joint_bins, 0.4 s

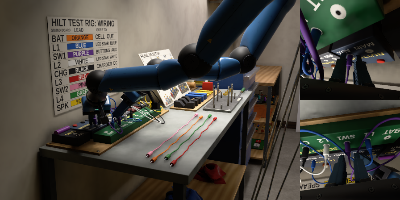R joints -37 24 69 -25 -58 39, 628 98 935, 67 6 -74, -9 100 0, 20. L joints 4 31 52 38 -61 -66, 706 137 909, 43 -51 -74, 76 65 0, 20. Torso joints 776. Base. Camera 42 1092 1236, 41 -89 -22, -91 -42 -1

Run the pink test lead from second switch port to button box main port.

124 116 173 132 95 102 55 129 116 174 109 97 144 54 128 128 128 128
